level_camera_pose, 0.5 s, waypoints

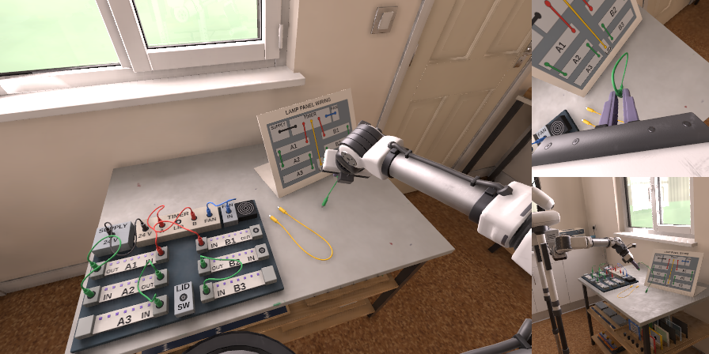R 206 451 490, 12 82 56, 98 1 -21, 10. Base. Camera 657, 0 69 72, 100 0 0
R552613373512582556598501479010 B500500500

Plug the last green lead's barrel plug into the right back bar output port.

R508635358514582555597500476000
